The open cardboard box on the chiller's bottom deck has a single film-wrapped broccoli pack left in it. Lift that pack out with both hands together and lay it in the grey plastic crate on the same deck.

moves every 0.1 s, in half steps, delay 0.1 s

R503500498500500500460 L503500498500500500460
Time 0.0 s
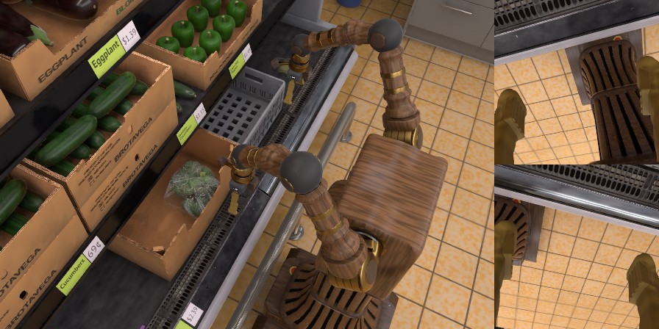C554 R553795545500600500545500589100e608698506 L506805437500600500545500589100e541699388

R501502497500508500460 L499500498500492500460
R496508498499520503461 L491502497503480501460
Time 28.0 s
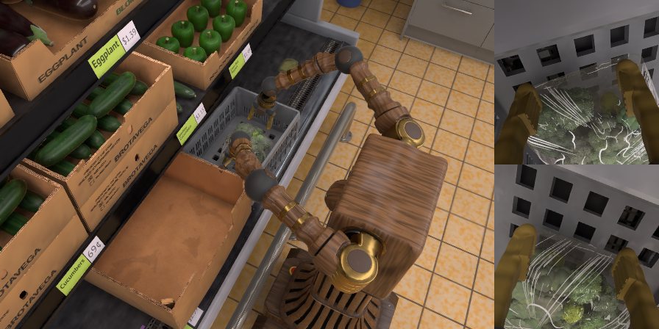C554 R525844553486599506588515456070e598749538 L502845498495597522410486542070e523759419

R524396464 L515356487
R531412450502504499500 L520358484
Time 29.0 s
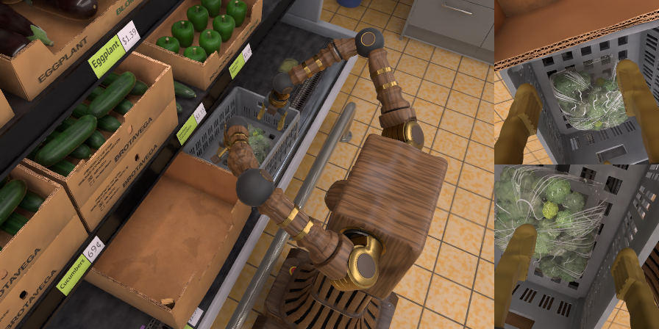C554 R533820529487599507587514453070e609728535 L496809475493598518411486543070e517727396

R518498423500502500500e459492479 L446502363491500504500e466502417
R516498434e461496481 L455510362491500504500e469506415
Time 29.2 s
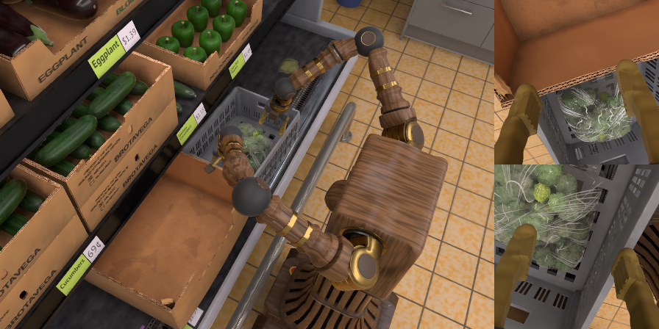C554 R534820523487599507587515452070e608726534 L491809464492598516411486544070e515724388

R514500445e463502484 L467518361491500504500e474508414
R510502457 L477526359e476510415
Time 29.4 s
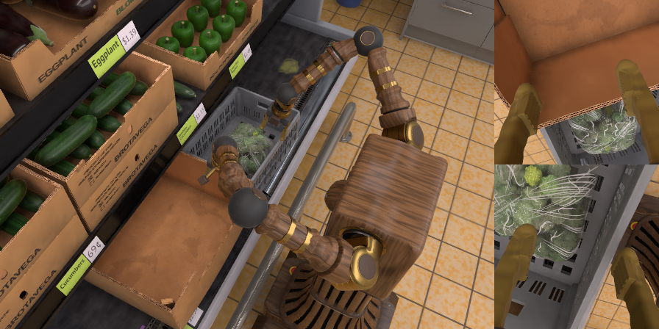C554 R535820517487599507586515452070e606724532 L487809453491599514411486544070e513723379

R509504463 L483532357492500503500e481512414
R508504466 L486534358e485516416
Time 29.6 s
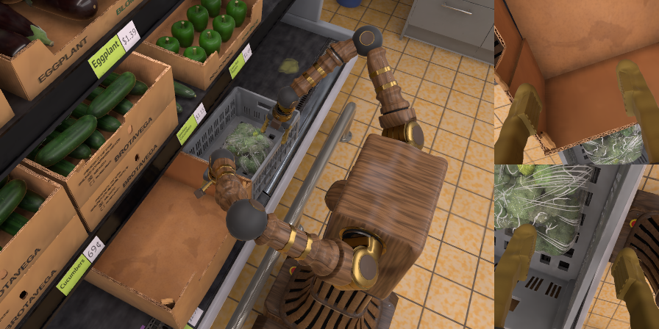C554 R536820514487599507586515452070e605723531 L485812442490599512411485544070e512721370

R509506467 L489536358492500503500e489520416
R509506470 L489536358e492524416
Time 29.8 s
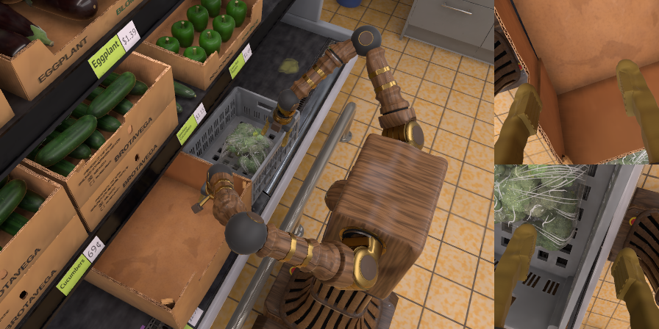C554 R536821511487599507586515452070e604722530 L483815430489599511412486544070e511721362

R507506471 L490538360493500504500e493526418
R507508474 L494546369e492532428
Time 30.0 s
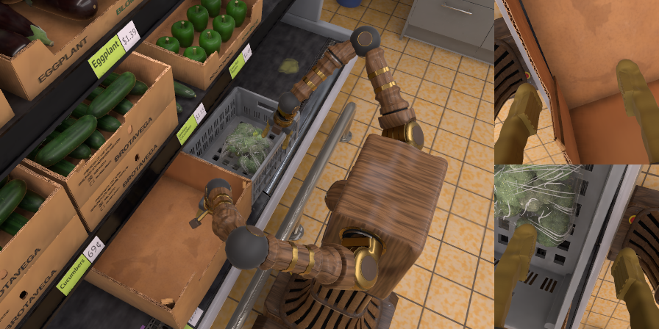C554 R536822509487599507586514452070e603722529 L482818419489599509412486545070e512721353

R506510477 L499556380494500502500e491536441
R506516484 L507572399e485542464
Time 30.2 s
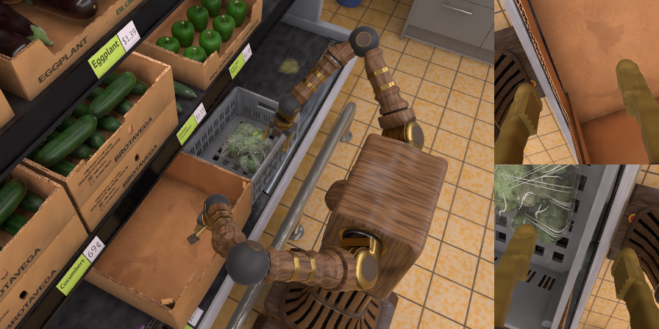C554 R537822507487599507586515452070e602721528 L482821408488599509412485545070e512722345

R506518491 L513580419e479546480
R505518497 L515574439
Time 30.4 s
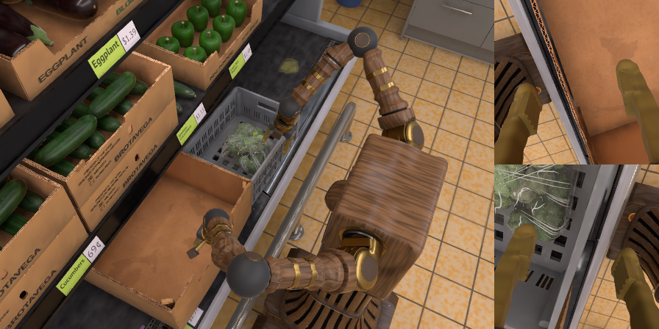C554 R537824506487599507586514452070e601721527 L482827400488599507412486545070e513724339

R503514498 L514558457
R503508498 L511534473
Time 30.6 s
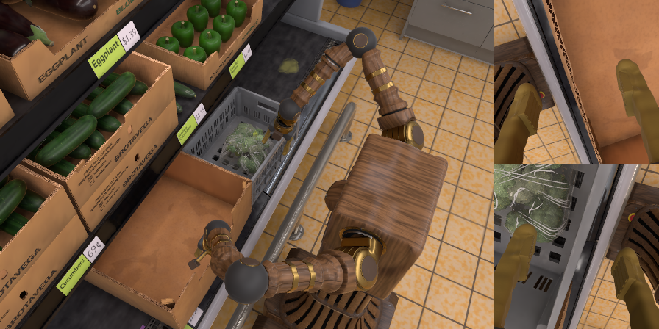C554 R537825506487599507586514452070e600722527 L483834396488599507412486545070e512727337

L507516486
hold
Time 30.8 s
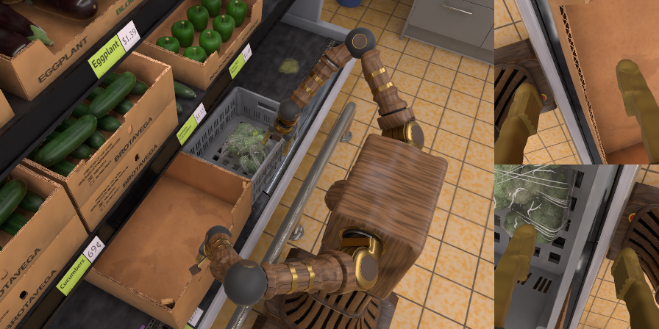C554 R537826505487599507586514452070e599722527 L483837394488599507412486545070e511729337

hold
hold
hold
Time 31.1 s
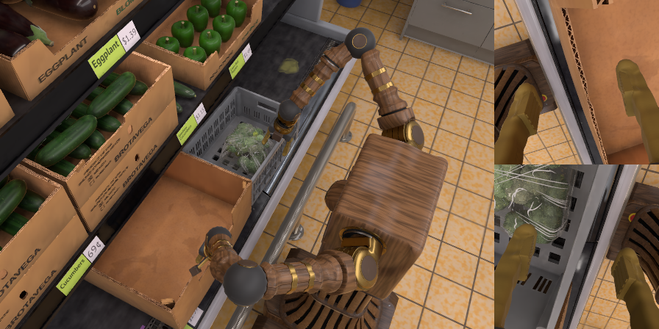C554 R537826505487599507586514452070e599722527 L483837393488599507412486545070e511729336

hold
hold
hold
R505500497
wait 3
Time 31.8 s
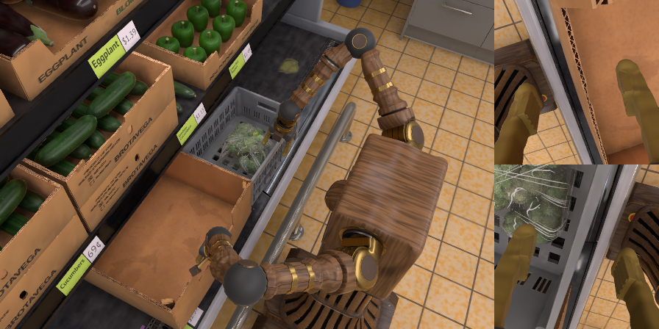C554 R537826505487599507586514452070e599722527 L483837393488599507412486545070e511729337

R500506500 L502508499
R498516501 L497518499
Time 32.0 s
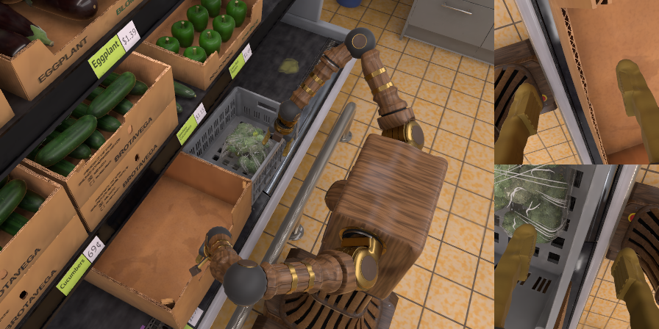C554 R537826505487599507586514452070e599722527 L483837393488599507412486545070e511729337

R498532501 L494536502
R498544501 L494546502
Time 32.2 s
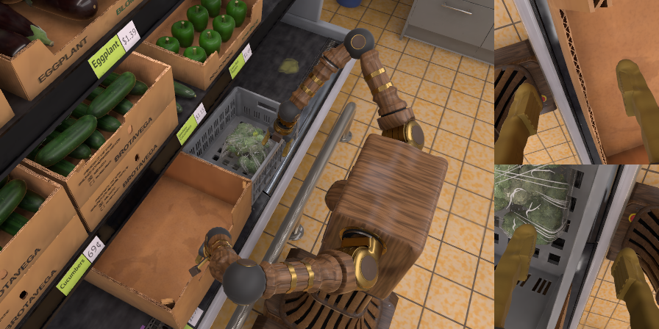C554 R537828505487599507586514452070e598722527 L483839394488599507412486545070e511729337

R500544500 L497546502
R501536502e466542503 L500536500e476540528
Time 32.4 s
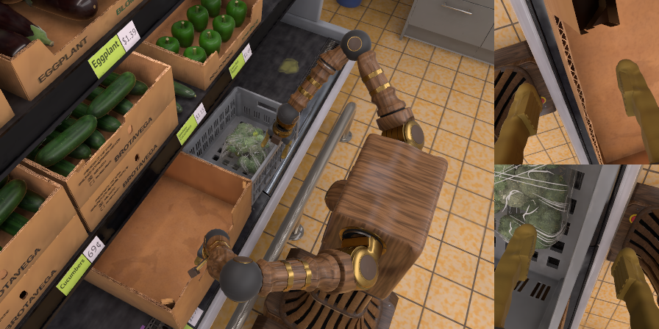C554 R536832506487599507586514452070e596724527 L482843394488599507412486545070e509731340

R502520499e475534505 L503522498
hold
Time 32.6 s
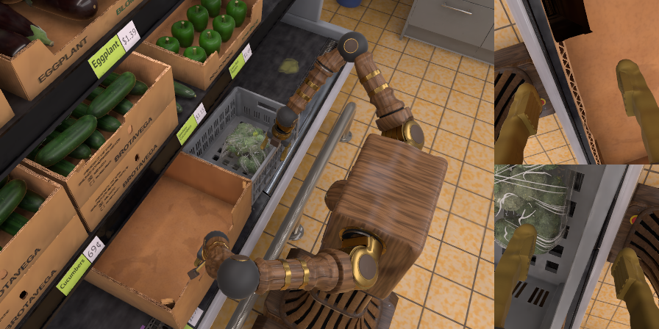C554 R536834506487599507586514452070e594725526 L482846394488599507412486545070e508733341

R503502498
hold
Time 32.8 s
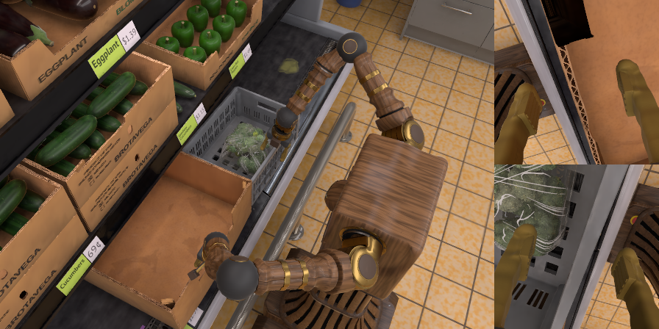C554 R536835506487599507586514452070e594726527 L482847394488599507412486545070e507734341

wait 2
R503498498500500500460 L503498498500500500460
R503498498500500500460 L503498498500500500460
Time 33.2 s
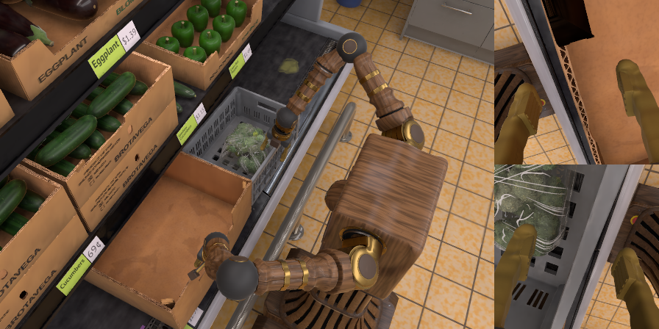C554 R536835506487599507586514452070e594727527 L482847394488599507412486545070e507734341

R503498498500500500460 L503498498500500500460
R504500499500500500460 L503500498500500500460
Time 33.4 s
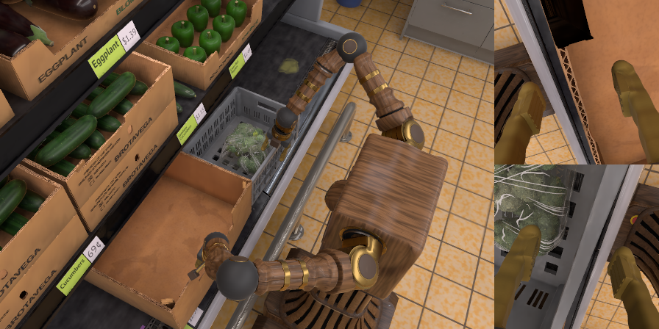C554 R536835506487599506586514452055e594727527 L482847394488599507412486545055e507734341

R504500499500500500464 L503500498501500502465
hold
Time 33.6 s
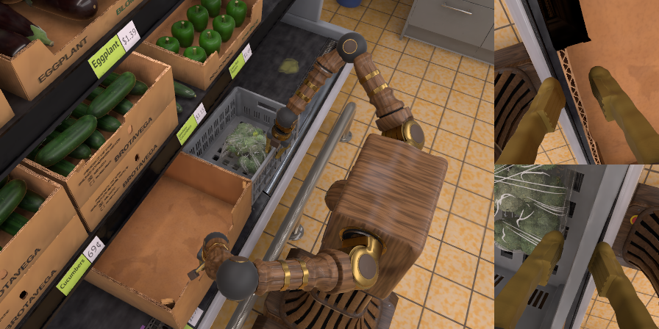C554 R536835506487599506586514452017e594727527 L482847394488599507412486545016e507734341

R500498500
L504498499498500501500
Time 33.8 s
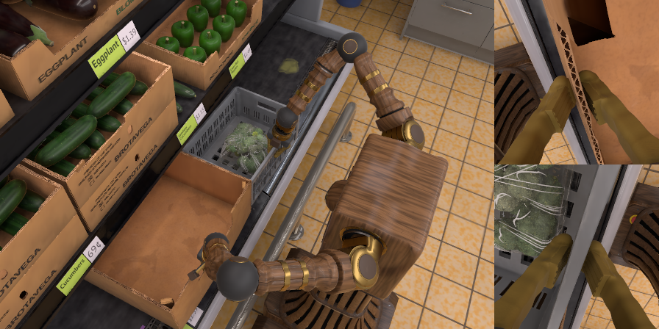C554 R536835506488599506586514451010e594727527 L482847394488599507412486545004e507734341

R498494501 L502494499
R492486503 L497484502
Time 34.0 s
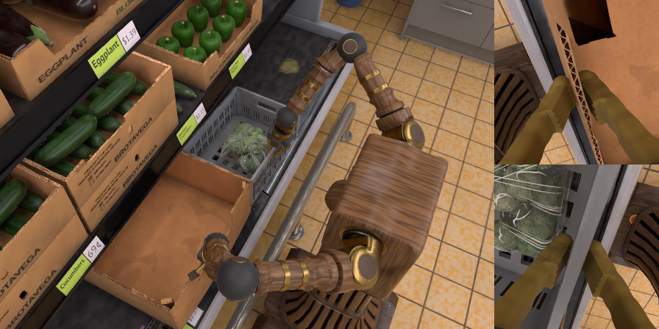C554 R536835506488599506586514451010e594727527 L482847394488599507412486545004e507734341

R486476514 L488474515
R479466533 L481468532
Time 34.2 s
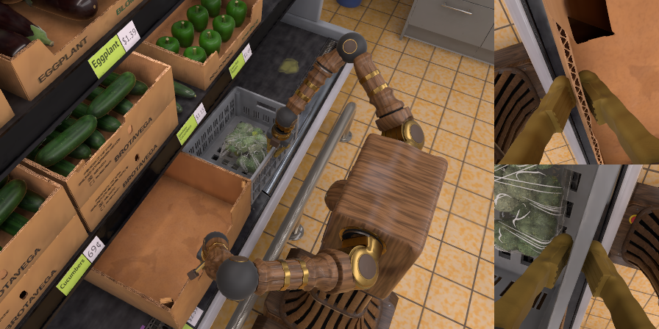C554 R536835506488599506586513451010e594727527 L481846395488599507412486545004e507734341

R476466557 L475470556
R474470583502498503500e512536528 L473476578
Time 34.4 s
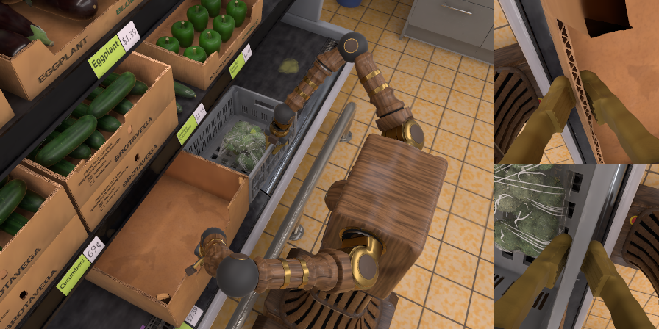C554 R534833509488599506587513452010e595727528 L479843397488599506412486545004e507733342

R474480602e512548533 L473486596
R476488611 L474492604
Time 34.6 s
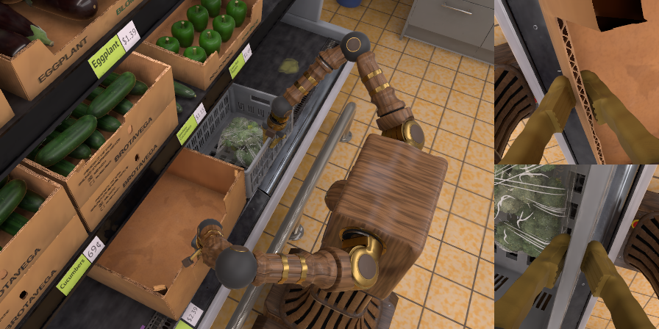C554 R531831515488599506587513453010e597728530 L476842404488599506411487544004e506733347

R478492614 L473494607502504503500
R478490614501500502500 L474494609e478554597
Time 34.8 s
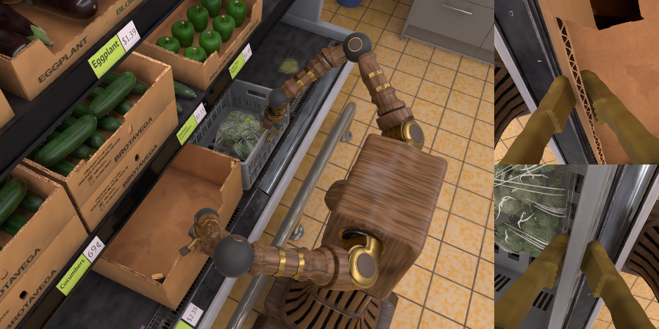C554 R529831525488599506588514454010e600731533 L474842413488599506411487544004e505734354

R477492612 L476496608
R480494610504502502500 L477498605
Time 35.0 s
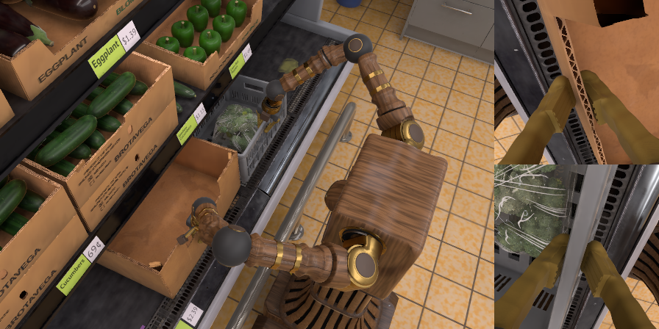C554 R527830534488599505588513454010e601734535 L471842422488599506412486545004e504736361

R483500593 L483504589
R491510569e467558505 L489512566
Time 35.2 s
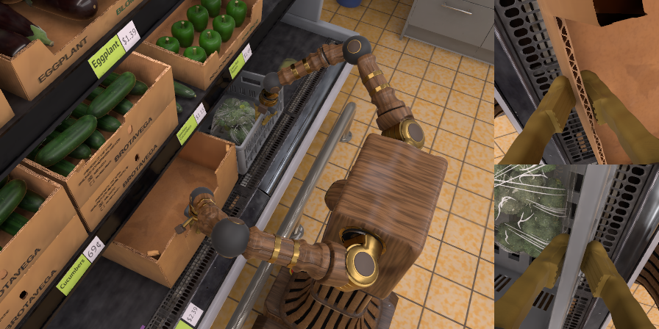C554 R525831543488599506588514455010e601737536 L469842430487599506412486545004e503739368

R499520542e466556503 L499524537
R507530517e467550501 L506534516
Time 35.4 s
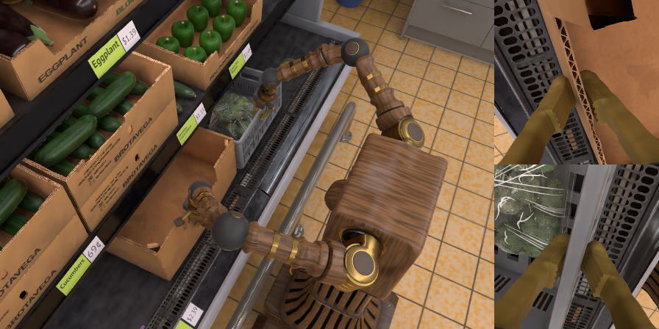C554 R524832549487599506588514454010e601739537 L468843436487599506412486545004e503742374

R509530503e464542497 L509534503
R511524498e469536497 L509528496
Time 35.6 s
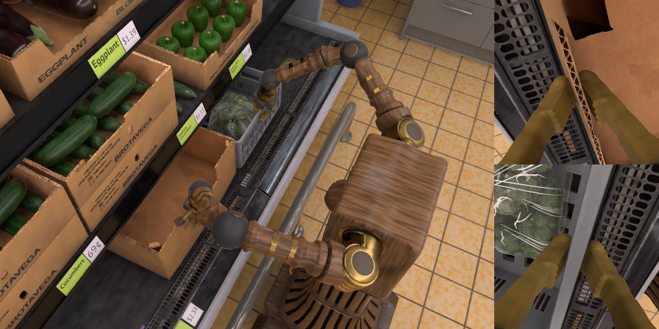C554 R524835550487599507588514454010e601742538 L468847437487599507412486545004e503744376

R509514496e469528494 L507518496500502500500
R508504497e469526494
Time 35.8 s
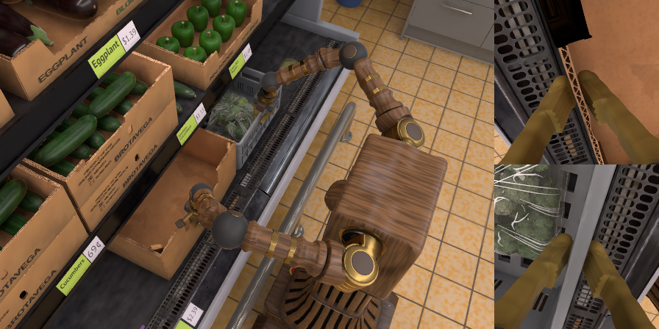C554 R524838550487599507588515454010e600744538 L468849437487599507412485545004e502746377

Re471522493
hold
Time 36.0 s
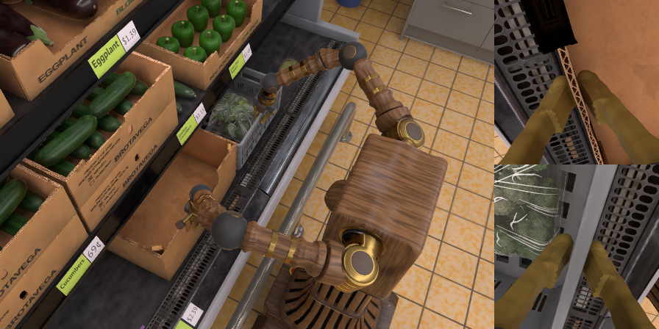C554 R525839550487599507588515454010e600744538 L468850437488599507412486546004e502747377

hold
hold
R503496498500500500540 L506496498498500501540
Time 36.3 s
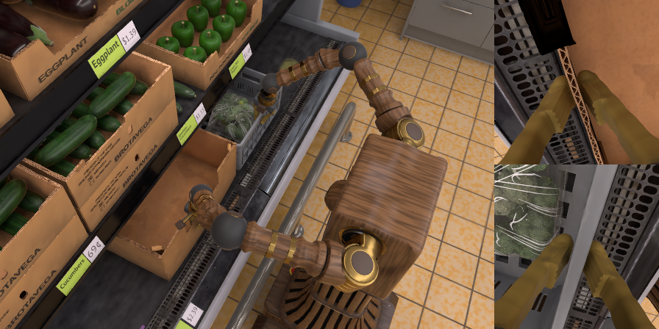C554 R525839550487599507588515454010e600744538 L468850437488599507412486546004e502747377

R503492498500500500540 L506492498498500501540
R507480496499500498540 L505478497500500500540
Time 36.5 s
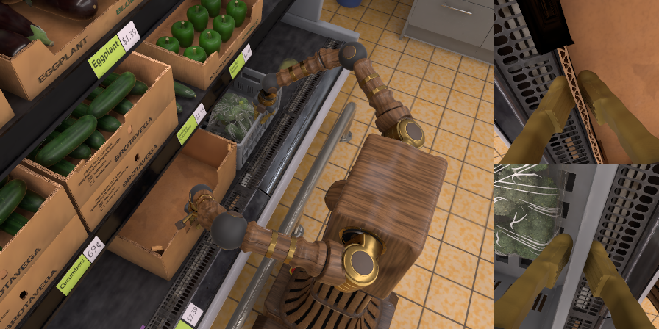C554 R524839550487599507587515454014e600744538 L468850437488599507412486546010e502747377

R509462496500500500530 L507462496500502500533
R514434493 L512432492
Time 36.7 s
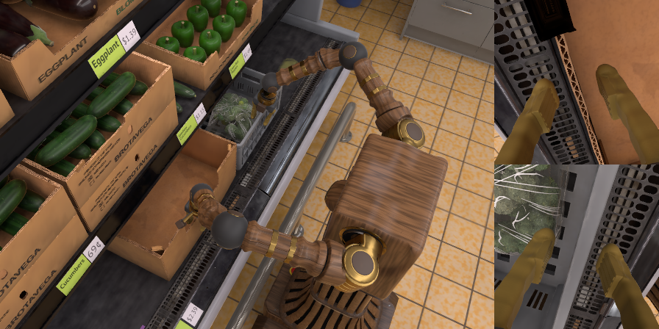C554 R524838550487599507588515454050e600744538 L469849437488599507412486546047e502746377

R525414488500500500500 L521408488e507466481
R548412478 L542398479e510452469
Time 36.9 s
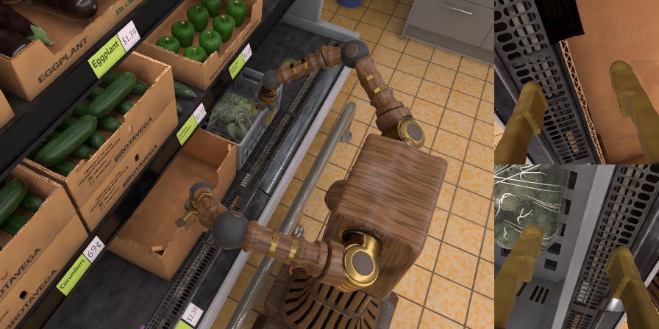C554 R525834550487599507588515454060e602741538 L469845437488599507412486546060e503743376

R571422466 L563400468e515442458
R592434455 L581404460e523436456
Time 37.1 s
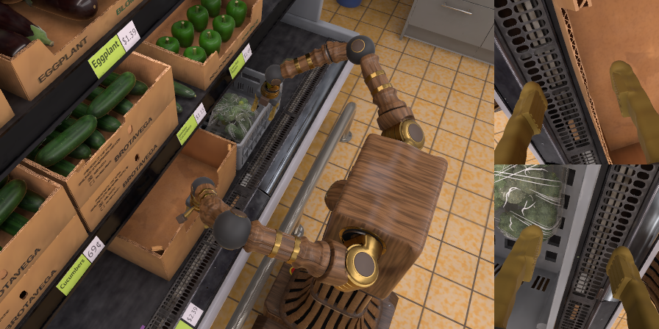C554 R527826548487599507588515454060e606737538 L471837435488599507412486546060e504737372

R600444452 L590410454e526438453
R591456456 L580424458e522454461
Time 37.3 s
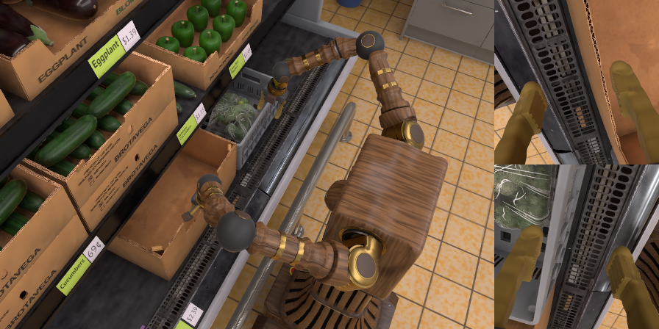C554 R534821545486599507588515454060e614733539 L477829433488599507413486546060e507730367

R573466465 L564442466
R546480479 L539466479
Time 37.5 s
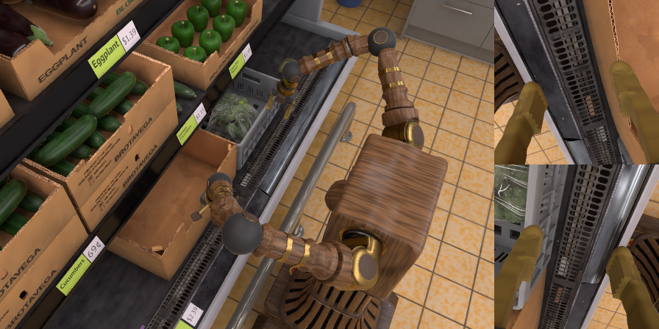C554 R542817541486599507588515454060e622730540 L484822429487599507413485546060e510724363

hold
hold
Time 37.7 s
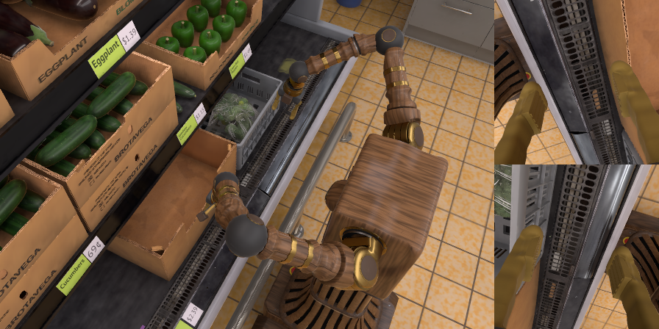C554 R546814539486599507588515454060e626729540 L488818427487599507413485546060e512720360

hold
hold
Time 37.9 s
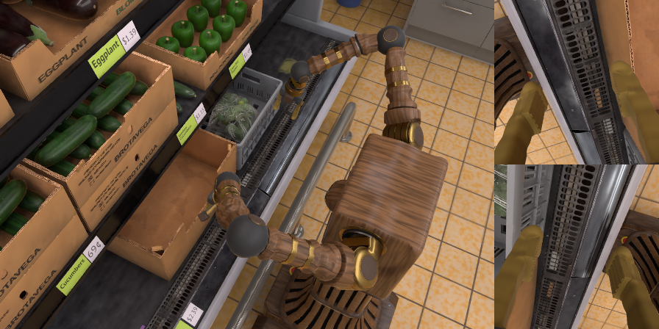C554 R547814539487599507588515454060e627729540 L488818427488599507413486546060e512720360

hold
hold
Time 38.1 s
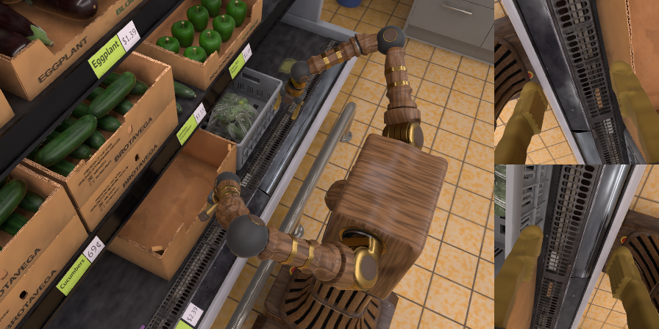C554 R547814539487599506588515454060e627729540 L489818427488599507412486546060e512720360

hold
L503498498
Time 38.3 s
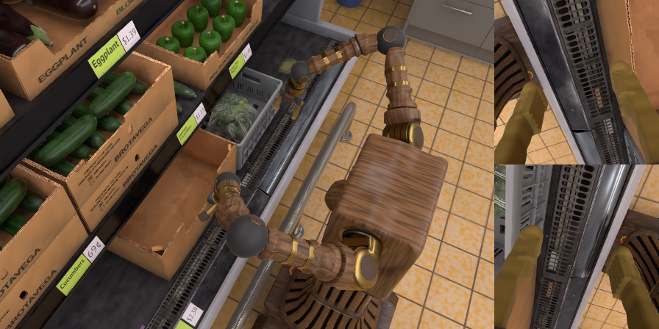C554 R547814539487599506588514454060e627729540 L489818427488599507412486546060e512720360

hold
hold
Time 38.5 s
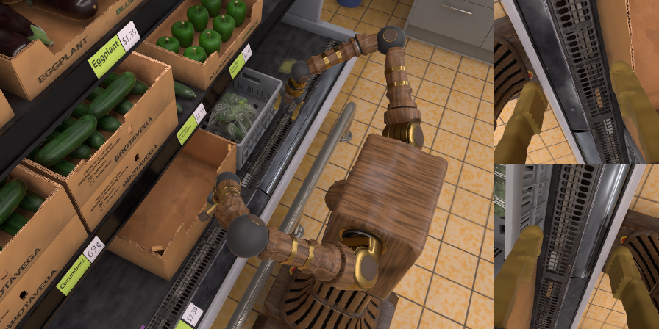C554 R547814539487599506588514454060e627729540 L489818427488599507412486546060e512720360

done
